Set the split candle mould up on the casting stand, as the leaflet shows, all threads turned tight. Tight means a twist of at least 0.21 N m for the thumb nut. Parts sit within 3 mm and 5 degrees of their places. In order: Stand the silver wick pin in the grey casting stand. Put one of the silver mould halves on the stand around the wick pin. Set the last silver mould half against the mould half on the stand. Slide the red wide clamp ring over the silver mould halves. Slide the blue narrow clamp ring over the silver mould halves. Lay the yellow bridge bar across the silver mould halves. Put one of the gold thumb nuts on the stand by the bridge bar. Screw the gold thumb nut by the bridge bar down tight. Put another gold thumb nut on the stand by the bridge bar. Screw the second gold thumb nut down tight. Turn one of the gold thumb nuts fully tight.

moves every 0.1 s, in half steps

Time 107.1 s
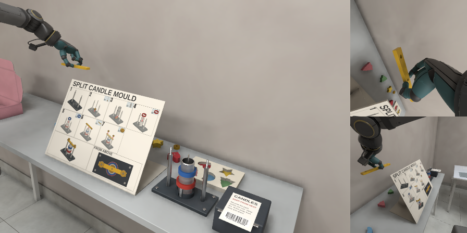C521 R406552507546584471552500585007t515525590i515551592m505538552e351503421

Rm500499502
hold
B499496500
B498490500
B497482500
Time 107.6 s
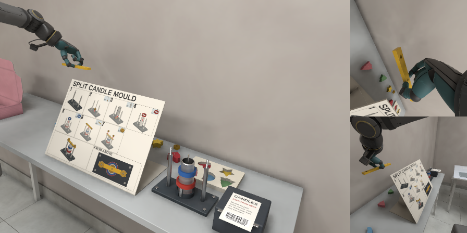C521 R408552506547584471552500585007t515525590i515551592m505537554e353503421

B495474500
B494466500
R503498498 B492459500
B491453500
B490447500
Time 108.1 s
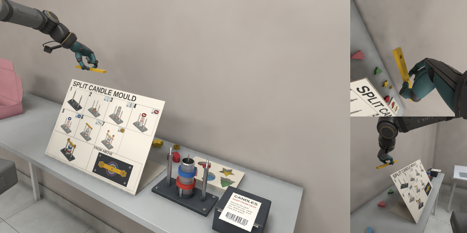C521 R427552497546584471552500585007t515525590i515551592m505537554e369503413

B489442500
B488437500
B488433500
B487430500
B486428501
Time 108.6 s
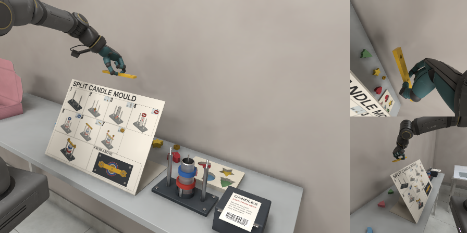C521 R458552481546584471552500585007t515525590i515551592m505537554e399503398

B486427501
B486426500
B486426500
B486426500
B487428500
